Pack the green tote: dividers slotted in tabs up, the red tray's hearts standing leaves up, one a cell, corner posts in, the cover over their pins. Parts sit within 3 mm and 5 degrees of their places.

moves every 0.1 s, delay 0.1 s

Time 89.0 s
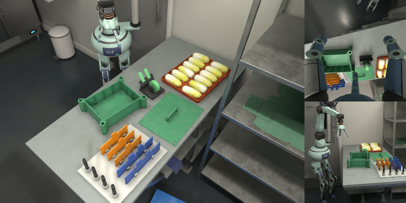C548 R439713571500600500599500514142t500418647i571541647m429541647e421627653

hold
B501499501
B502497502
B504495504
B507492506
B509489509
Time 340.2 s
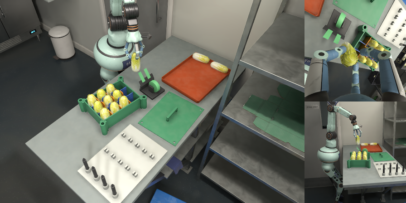C548 R475716530507595470431483429043t500467646i519511643m471518647e450625628

R454506480498506501500
R461513483498505500500
R468519486498504500500
R480523491m507487496
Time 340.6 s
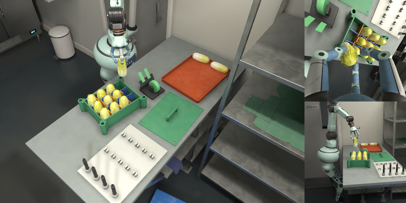C548 R456719522505594467426482436043t500467646i519511643m471518647e451626623

R490523496
R498517499500501500500
R500508500
hold
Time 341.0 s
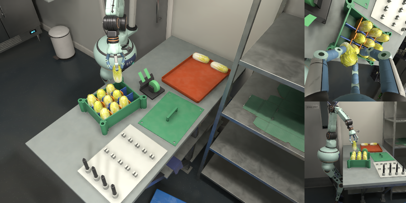C548 R450728519505594466424481438044t500466646i519511643m470517647e451627617

hold
R500500500
hold
Rm509489496
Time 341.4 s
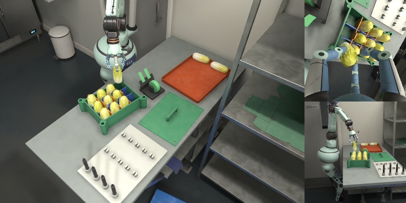C548 R450728519505594466424481438044t500466646i519511643m470517647e451627616

hold
hold
R500501500
R501503500501500500500
R501507501502500500500
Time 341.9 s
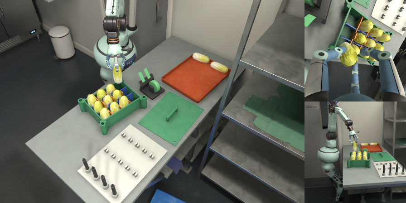C548 R450729519505594466424481438044t500466646i519511643m470517647e451627616

R500511501503500501500
R500519500
R500526500501500500500
R500531500
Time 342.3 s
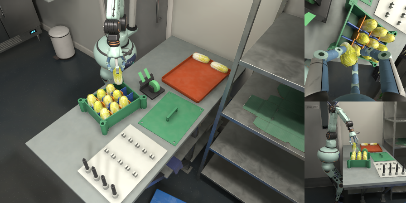C548 R450733520504595469424483437044t500466646i519511643m470517647e451628612

R500533500
R500533500
R500532501
R500527500
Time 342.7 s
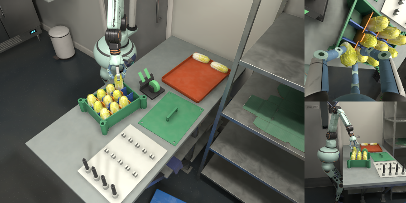C548 R450748520504595470424483437044t500466646i519511643m470517647e451630604

R500520500
R500512500
R500506501
hold
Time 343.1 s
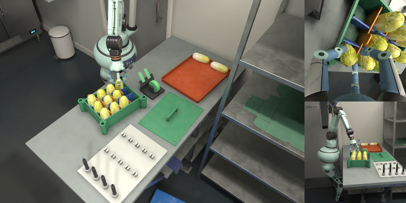C548 R450757520504595469424483437044t500467646i519511643m470517646e452633597

R500502500
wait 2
Rt500504499m505494499
Rt500499500m500500501
R500502499t500498500i502501500m498501500
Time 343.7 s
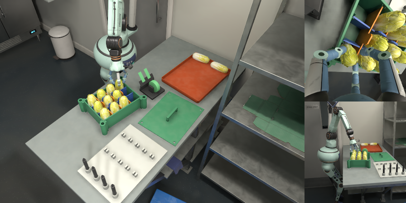C548 R450757520504595469424483437043t500467646i519511643m471518646e452633597

Rt500496500i504502500m496501500
Rt500495500i510506501m495501499
Rt500495501i511506503m495501500
Rt500498500i510506503m499500500
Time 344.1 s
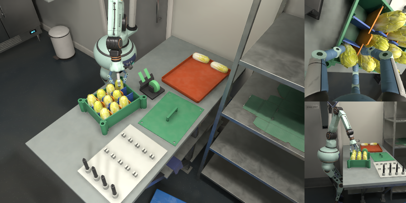C548 R450758520504595470424483437049t500464646i521512643m468519647e452633596

hold
Rt500501500
Ri502501500
hold
R501500499i501501500
hold
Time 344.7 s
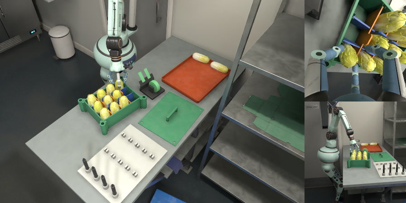C548 R450758520504595469424483437061t500461647i533519646m466519647e452633596

hold
hold
R500494500
R500488501
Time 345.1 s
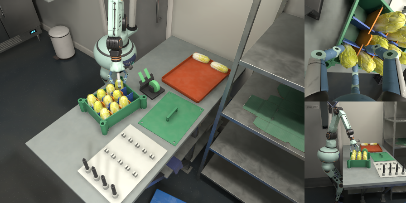C548 R451758519504595469424483437061t500461647i533519646m466519647e452633596

R505479503500499499500
R513473507501497499500t500497500i503501500m498501500
R525474513502495499500
R536481519502493498500t500498500
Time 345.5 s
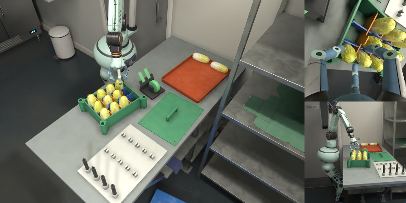C548 R453750521505595470425484436062t500461647i534519646m466520646e452630603

R542488522502492498500
R545492523503492497500
R547495523503492497500
R547498524503492497500
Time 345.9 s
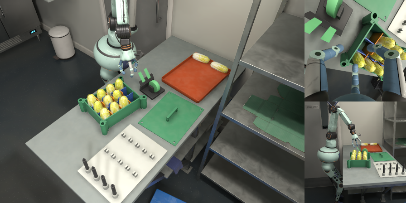C548 R470743530511596474432488428066t500459647i536520646m465520646e454628613

R546499524503492497500
R548500525503492497500
R548500525503492497500
R548501524503491497500
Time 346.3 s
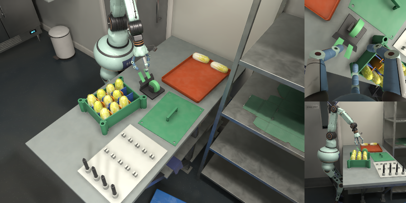C548 R491743540517596479441493420066t500459647i536520646m465520646e455627616

R548502525503491496500
R547503524503492496500
R548503524502492497500
R549503525503492497500
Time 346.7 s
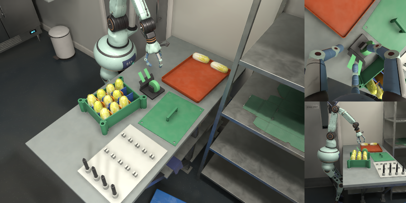C548 R511743551523596485451498413066t500459647i536520646m465520646e458628616

R548504525503492497500
R547505524503492497500
R548505524503491496500
R549506525503491496500
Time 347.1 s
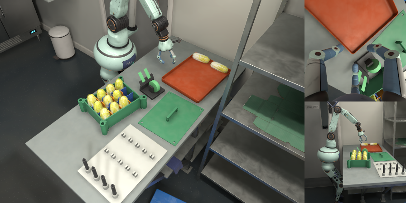C548 R532744562527596491462502408066t500459647i536520646m465520646e464630613

R547506525503492497500
R548507525503492497500
R548508525503491497500
R548509525502491497500
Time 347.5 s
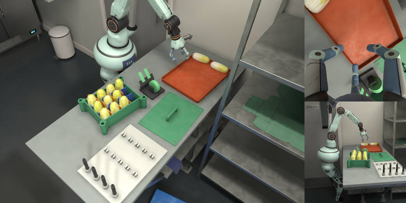C548 R550746572531595497472506404066t500459647i536520646m465520646e474634610

R548509525502492496500
R547510524503492496500
R546511524503492497500
R547513525503492497500
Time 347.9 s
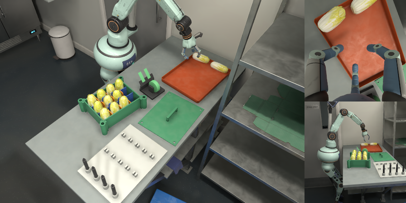C548 R573750584535594505486511402066t500459647i536520646m465520646e487640609

R545514525503492497500
R544517524503492497500
R541521523502492496500
R537525522502492496500
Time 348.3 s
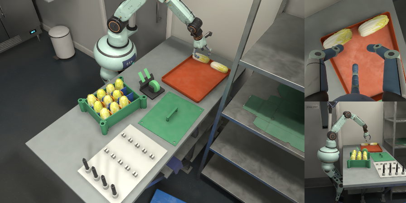C548 R590755594536592512497515401066t500459647i536520646m465520646e501650609

R528526518502494497500
R518526513502495498500
R509519508
R503511503
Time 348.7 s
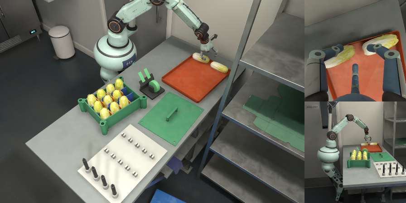C548 R605767603538590520509518402066t500459647i536520646m465520646e511661609

R500504501
hold
hold
hold
